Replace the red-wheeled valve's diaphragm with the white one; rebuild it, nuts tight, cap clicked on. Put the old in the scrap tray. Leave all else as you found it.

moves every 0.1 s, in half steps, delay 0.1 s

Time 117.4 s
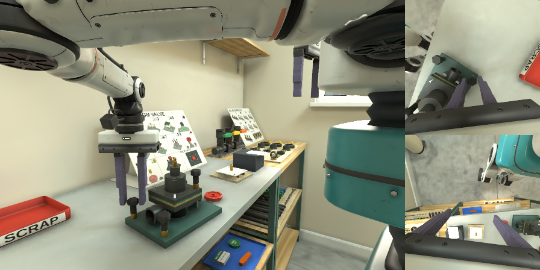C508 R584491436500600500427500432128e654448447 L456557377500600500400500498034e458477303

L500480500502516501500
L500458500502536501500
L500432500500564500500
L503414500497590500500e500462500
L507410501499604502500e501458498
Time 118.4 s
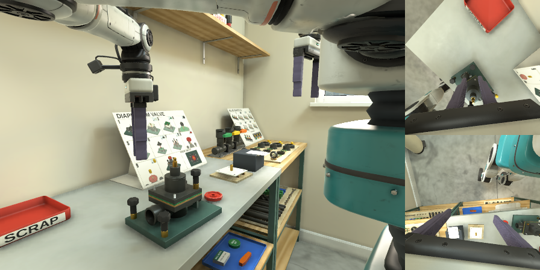C508 R584491436500600500427500432128e654448447 L463527379500600500470500595034e458465304

L592480520500610500500
L596486518500608500500
L587494516500604500500
L573504515500598500500
L548528510498594499500e504514527
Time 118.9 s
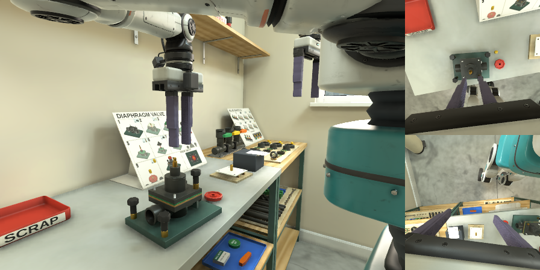C508 R584491436500600500427500432128e654448447 L486522384500600500566500575034e460463314

L526552506498590499500e502520514
L513560503501578498500
L504554501501562498500
L498536499500540500500
L497520500500522500500
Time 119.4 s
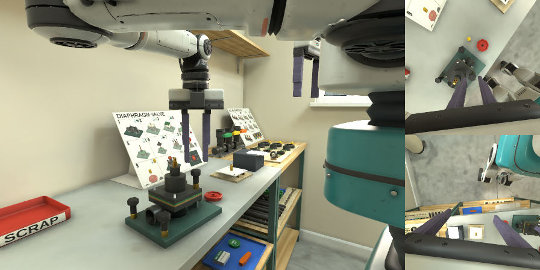C508 R584491436500600500427500432128e654448447 L494534385500600500600500508034e460469318

L500508500500510500500
hold
L500500500
hold
L500502500
L500510500
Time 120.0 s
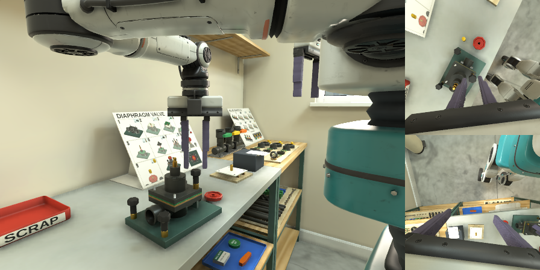C508 R584491436500600500427500432128e654448447 L494536385500600500600500498034e460470318

L500520500
L500518500
L500512500500500500481
L500508500
hold
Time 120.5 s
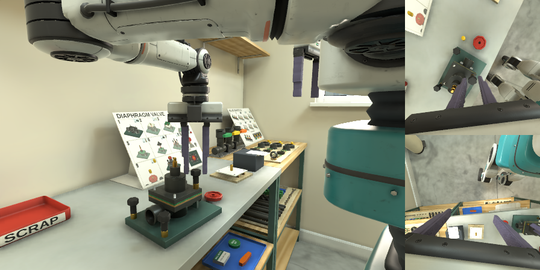C508 R584491436500600500427500432128e654448447 L494540385500600499600500498034e460472318

hold
hold
hold
L500500500502492501500
L500500500500450500500
L500500500500406500500e501494498
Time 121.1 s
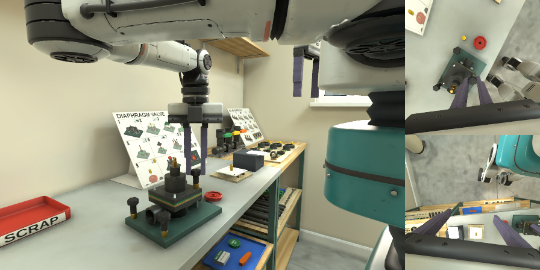C508 R584491436500600500427500432128e654448447 L494540385500600500600500504024e460473318

L500500500500386500500
L499500502500380500500
L497500500500380500500
L497500500500380500500e498500499
L498500499500380500500
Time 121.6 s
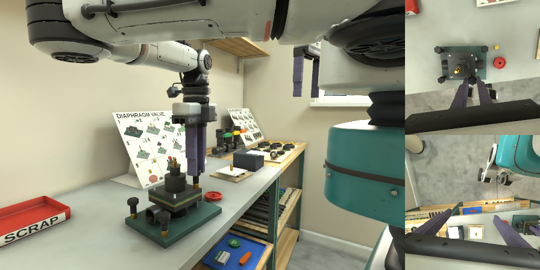C508 R584491436500600500427500432128e654448447 L494540385500600500544500590024e460473318

L498500499500382500500
L498500499501382498500e498498499
L497500497501380498500
L497500497500380500500
L497500497500380500500e498498499
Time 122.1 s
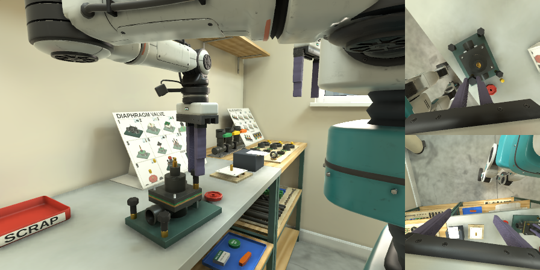C508 R584491437500600500427500432128e654448447 L494540386501600500438500579024e460472318

L498500496500382500500
L498500496499382502500
L498500496497380500500e500498503
L498500496498380499500
L501500496498382499500
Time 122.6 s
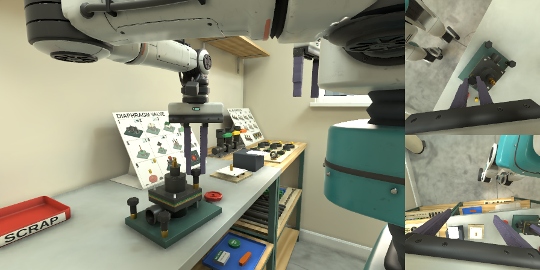C508 R584491437500600500427500432128e654448447 L494540386500600501402500479024e460472318

L501500496498382499500e498498499
L501500496498380499500
L501500496500380497500
L501500496500382497500e498498499
L503500497500382497500
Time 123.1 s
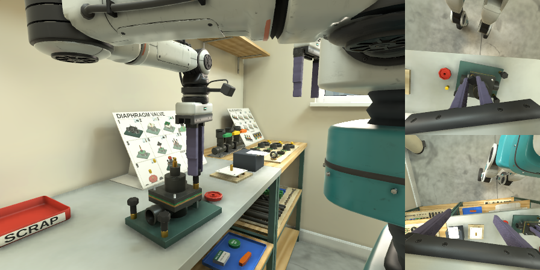C508 R584491437500600500427500432128e654448447 L494540386499600500476500403024e460473318

L501500498501382498500
L501500498501390498510e497498497
L501500498501432498508
L501500498501484498500
L501500498500546500500
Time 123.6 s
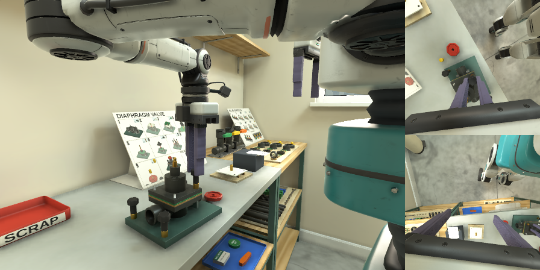C508 R584491436500600500427500432128e655448447 L494540385500600500557500418028e460472318

L500500500502594501500
L502500501500616500500
L500500500500618500500e499498502
L499500502500618500500
L500498500500618500500
